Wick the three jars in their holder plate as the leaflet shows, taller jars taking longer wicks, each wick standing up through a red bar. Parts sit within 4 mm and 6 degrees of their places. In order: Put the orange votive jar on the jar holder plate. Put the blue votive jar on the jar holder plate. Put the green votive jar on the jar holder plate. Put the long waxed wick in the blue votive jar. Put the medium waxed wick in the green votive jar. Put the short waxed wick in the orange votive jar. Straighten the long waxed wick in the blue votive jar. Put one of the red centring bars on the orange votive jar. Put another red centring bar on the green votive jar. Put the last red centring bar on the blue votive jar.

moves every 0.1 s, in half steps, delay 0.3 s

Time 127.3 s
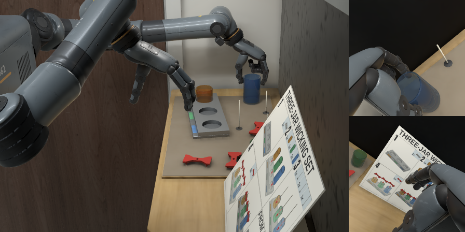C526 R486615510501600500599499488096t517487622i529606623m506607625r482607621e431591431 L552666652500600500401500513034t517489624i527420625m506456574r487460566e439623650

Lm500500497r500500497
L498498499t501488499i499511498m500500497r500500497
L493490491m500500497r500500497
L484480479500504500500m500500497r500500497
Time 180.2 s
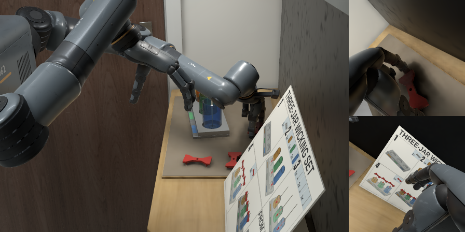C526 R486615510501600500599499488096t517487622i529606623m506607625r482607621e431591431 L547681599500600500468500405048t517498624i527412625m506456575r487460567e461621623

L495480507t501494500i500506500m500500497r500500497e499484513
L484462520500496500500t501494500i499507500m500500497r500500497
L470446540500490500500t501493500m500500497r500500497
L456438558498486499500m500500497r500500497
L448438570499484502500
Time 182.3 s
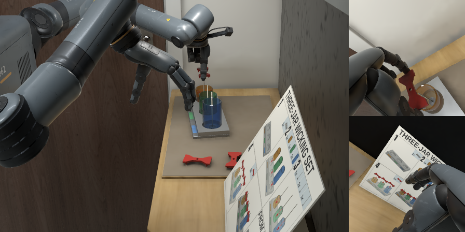C526 R486615510501600500599499488096t517487622i529606623m506607625r482607621e431591431 L511655647500600500506500400046t516496623i527413625m506456565r487459558e430599660

L502510501501496503500
L502518501501494503500
L503522499501496503500
L502522501502498501500
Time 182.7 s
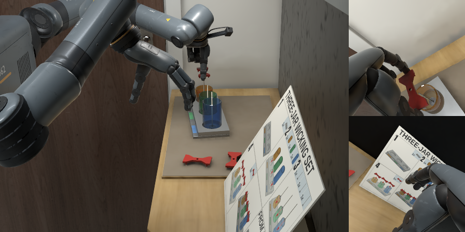C526 R486615510501600500599499488096t517487622i529606623m506607625r482607621e431591431 L511655647500600500507500400046t516496623i527413625m506456565r487459558e430599660

L500522500
L498522499
L500524500
L500528500
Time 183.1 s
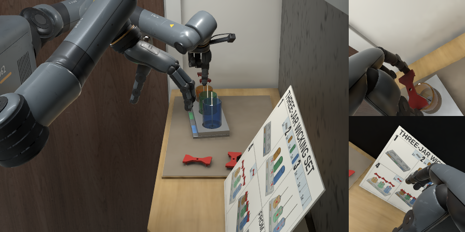C526 R486615510501600500599499488096t517487622i529606623m506607625r482607621e431591431 L511660647499600501510501400046t516496623i527413625m506456565r487459558e432602659

L500528500
L500524500
L500516500
hold
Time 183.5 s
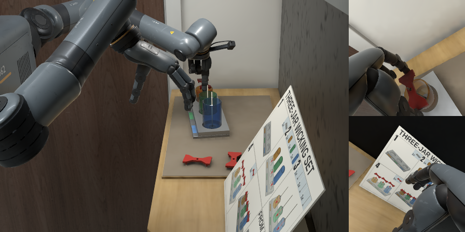C526 R486615510501600500599499488096t517487622i529606623m506607625r482607621e431591431 L511665647499600501510501400046t516496623i527413625m506456565r487459558e432604659

L500502500
hold
hold
hold
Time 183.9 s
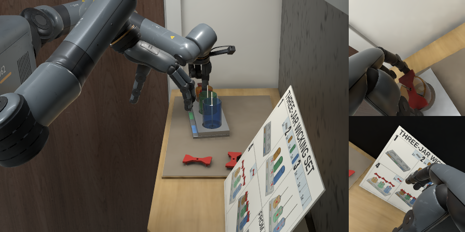C526 R486615510501600500599499488096t517487622i529606623m506607625r482607621e431591431 L511668647499600501510501400046t516496623i527413625m506456565r487459558e432606658

Lt501497500i500503500
L500500500t500499500i500501500
Lt500501500i500499500
Lt500502500i500498500
Lt500502500i500498500
L500498500t500503500i500498500
L499484497t500501500i500497500m500500502r500500502
L500466496500502500500i500498500m500500506r500501505e499478502
L498444484500510500500m500500506r500501506
L497430469500518500500m500500506r500500505
